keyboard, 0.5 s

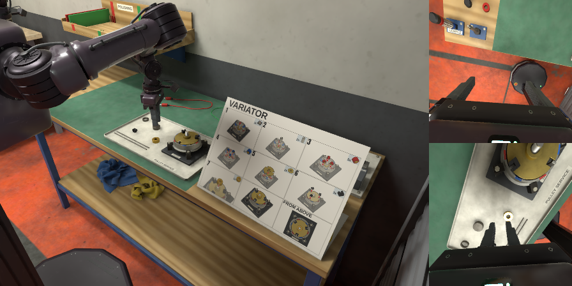R -221 575 1012, 0 100 -1, -13 -1 -99, 22. L -793 380 1195, 0 100 0, 86 0 -52, 110. Base. Camera 661, 0 56 83, 100 0 0

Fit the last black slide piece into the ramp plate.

R> a75 f22 w34 q46
